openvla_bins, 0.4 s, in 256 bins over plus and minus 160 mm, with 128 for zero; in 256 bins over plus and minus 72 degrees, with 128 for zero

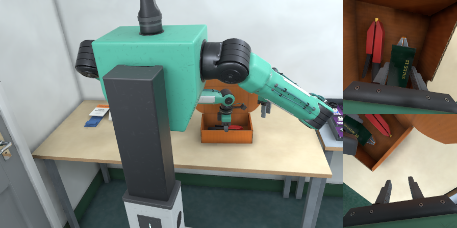R 486 -4 1468, 9 86 50, 68 -42 61, 41. L 295 94 1550, 8 86 51, -14 52 -84, 50. Base. Camera 925, -9 -86 -50

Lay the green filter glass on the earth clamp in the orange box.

128 128 128 128 128 128 96 129 136 133 128 128 128 108 128 128 128
